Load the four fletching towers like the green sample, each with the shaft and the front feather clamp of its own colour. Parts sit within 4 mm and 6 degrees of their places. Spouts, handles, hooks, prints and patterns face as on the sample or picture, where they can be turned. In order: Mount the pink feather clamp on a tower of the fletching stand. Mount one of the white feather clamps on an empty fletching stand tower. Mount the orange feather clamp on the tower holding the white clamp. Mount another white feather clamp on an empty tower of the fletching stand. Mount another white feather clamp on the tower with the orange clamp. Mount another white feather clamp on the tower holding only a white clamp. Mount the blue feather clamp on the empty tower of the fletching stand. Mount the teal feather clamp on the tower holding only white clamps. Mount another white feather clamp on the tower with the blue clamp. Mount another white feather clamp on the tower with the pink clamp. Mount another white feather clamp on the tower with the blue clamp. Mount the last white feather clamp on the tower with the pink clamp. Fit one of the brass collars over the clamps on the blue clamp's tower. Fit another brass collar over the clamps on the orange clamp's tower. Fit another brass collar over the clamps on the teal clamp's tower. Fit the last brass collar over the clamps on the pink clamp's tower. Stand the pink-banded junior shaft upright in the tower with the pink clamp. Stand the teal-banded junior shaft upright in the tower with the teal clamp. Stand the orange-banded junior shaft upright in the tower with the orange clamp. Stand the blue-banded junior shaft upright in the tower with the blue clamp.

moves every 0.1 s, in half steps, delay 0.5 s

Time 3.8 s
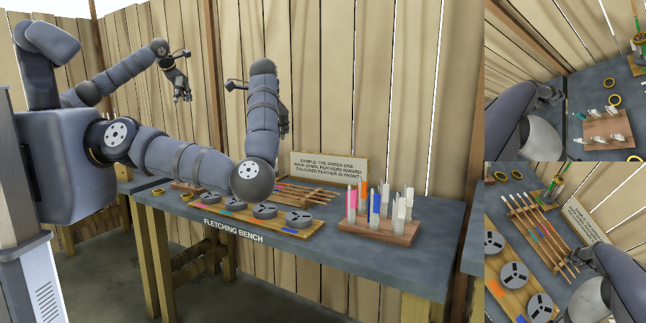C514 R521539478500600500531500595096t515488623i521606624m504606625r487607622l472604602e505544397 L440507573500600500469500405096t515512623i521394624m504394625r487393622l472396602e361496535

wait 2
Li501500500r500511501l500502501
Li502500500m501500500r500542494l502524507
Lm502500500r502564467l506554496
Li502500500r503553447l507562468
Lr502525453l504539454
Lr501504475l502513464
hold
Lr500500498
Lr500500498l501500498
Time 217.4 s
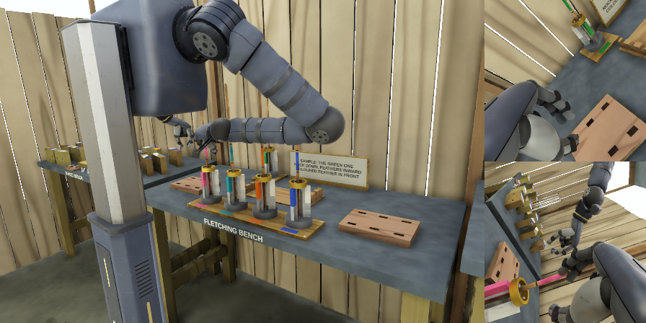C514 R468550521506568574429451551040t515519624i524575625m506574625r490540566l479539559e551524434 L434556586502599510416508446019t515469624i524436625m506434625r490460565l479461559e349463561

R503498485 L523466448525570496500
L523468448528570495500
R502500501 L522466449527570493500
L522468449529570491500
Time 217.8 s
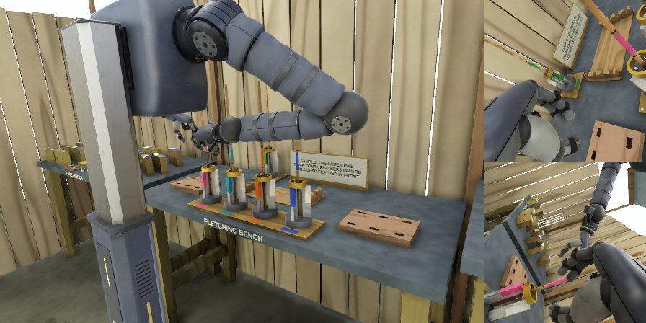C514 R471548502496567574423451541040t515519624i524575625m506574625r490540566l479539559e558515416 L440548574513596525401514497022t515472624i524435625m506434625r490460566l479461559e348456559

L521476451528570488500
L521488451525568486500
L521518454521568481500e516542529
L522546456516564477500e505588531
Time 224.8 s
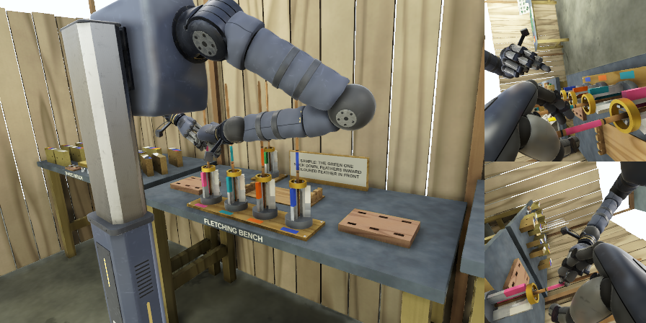C514 R472548499495567574422451539040t515519624i524575625m506574625r490540566l479539559e558512410 L462550543576565508489500599023t515472624i524434625m507434626r490459564l479461558e375458579

L488500499
hold
hold
hold
L484500498t500502500i500498500m500498500
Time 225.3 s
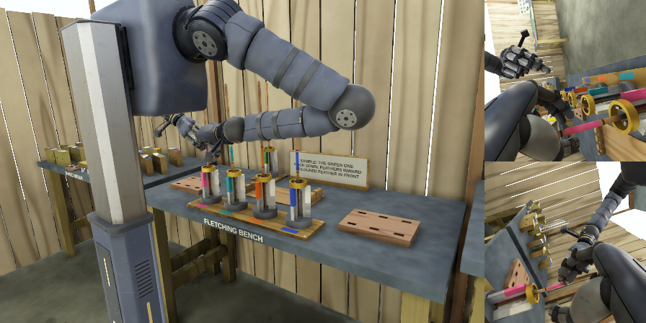C514 R472548499495567574422451539040t515519624i524575625m506574625r490540566l479539559e558512410 L461550543576565508489500599024t515473624i524434625m507434626r490459566l478461559e373458578

L466498495t500504500i500496500m500496500
L443494493t500505500i500495500m500495500
L428492490500502500500t500503500i500497500m500497500e462466470
L423486491t500504500i500496500m500496500e474448471
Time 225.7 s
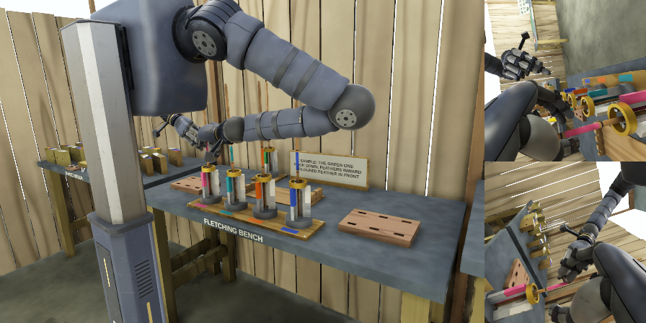C514 R472548499495567574422451539040t515519624i524575625m506574625r490540566l479539559e558512410 L459550543576565508489500599024t515473624i524434625m507434626r490459566l478461559e372458577

L424482492e484440474
L436482493t500503500i500497500m500497500e489444477
L452486495e499458484
L472492497e503476492
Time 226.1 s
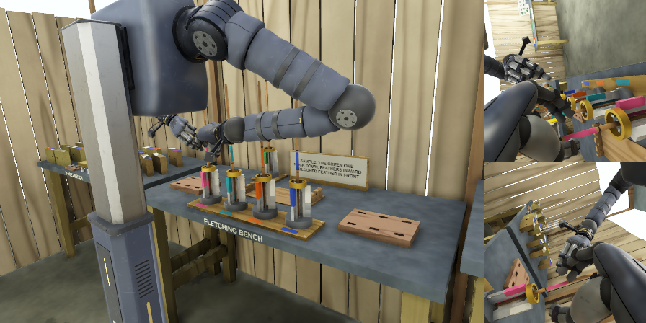C514 R472548499495567574422451539040t515519624i524575625m506574625r490540566l479539559e558512410 L452550543576565508489500599030t515476624i524430625m507430626r490459566l478461559e366456574

Le501490498
hold
hold
L500500500
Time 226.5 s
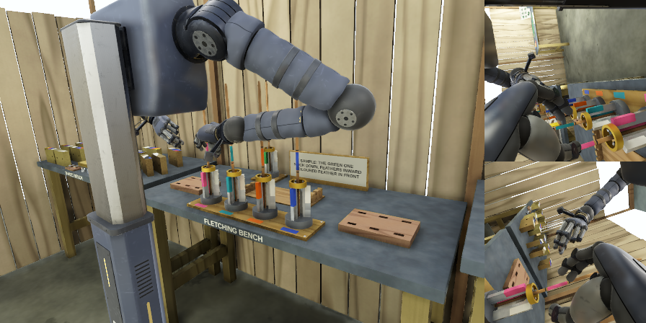C514 R472548499495567574422451539040t515519624i524575625m506574625r490540566l479539559e558512410 L437547541576564508490500599038t515479624i524427625m507426626r490459566l478461559e362445568

hold
hold
hold
hold
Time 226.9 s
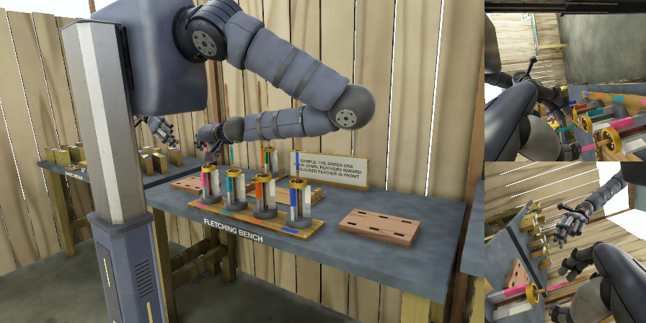C514 R472548499495567574422451539040t515519624i524575625m506574625r490540566l479539559e558512410 L434546540576565508490500599039t515480624i524426625m507426626r490459566l478461559e362442567

hold
hold
hold
hold
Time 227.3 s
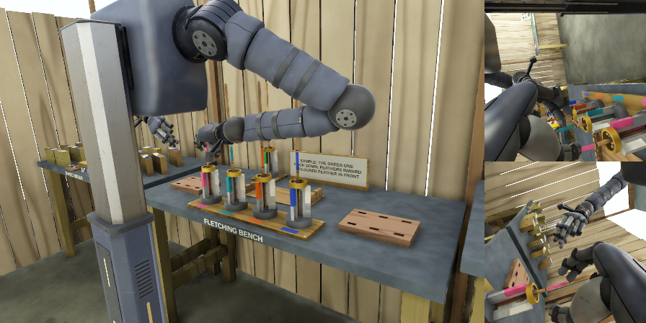C514 R472548499495567574422451539040t515519624i524575625m506574625r490540566l479539559e558512410 L434546540576565508490500599039t515480624i524426625m507426626r490459566l478461559e362442567

hold
hold
hold
hold
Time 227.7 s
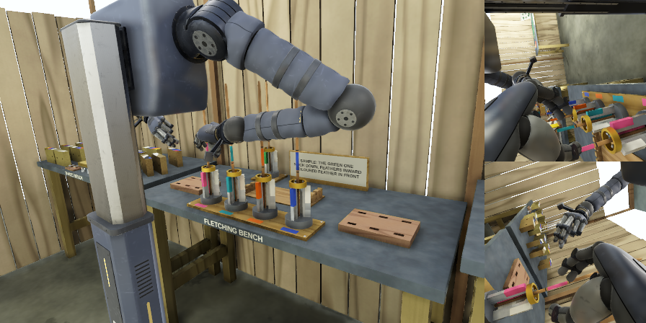C514 R472548499495567574422451539040t515519624i524575625m506574625r490540566l479539559e558512410 L434546541576565508490500599039t515480624i524426625m507426626r490459566l478461559e362442567

done
